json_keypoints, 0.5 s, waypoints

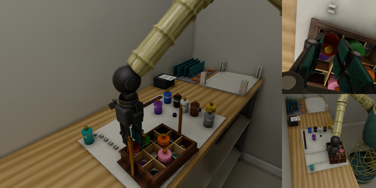R 595 225 973, 1 1 -100, 4 -100 -1, 28. Base. Camera 186 482 1390, 71 -54 -44, -63 -78 -6
{"arm": {"points": [593.9, 224.1, 1093.0, 593.6, 249.4, 973.2, 595.6, 201.0, 972.8]}, "base": [0.0, 0.0, 0.000]}

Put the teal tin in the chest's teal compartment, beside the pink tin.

{"arm": {"points": [658.2, 249.4, 1133.6, 657.7, 282.3, 1013.8, 660.6, 217.9, 1013.5]}, "base": [0.3, 0.0, 0.000]}
